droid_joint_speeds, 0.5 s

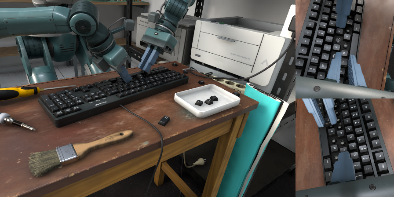R joints 50 30 -63 95 -103 68 -38, 456 -17 36, 1 57 -82, 100 -1 0, 0. L joints 66 43 -84 102 -88 55 -42, 438 68 47, -1 -56 -83, -100 4 -2, 15. Torso joints 292. Base. Camera 921 -359 289, -64 60 -49, 65 75 7

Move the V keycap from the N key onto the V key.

[0.00, 0.00, 0.00, 0.00, 0.00, 0.00, 0.00, 1.00, -0.04, -0.01, -0.01, -0.03, -0.02, -0.03, -0.03, 0.73, 0.000, 0.000, 0.000, 0.000]
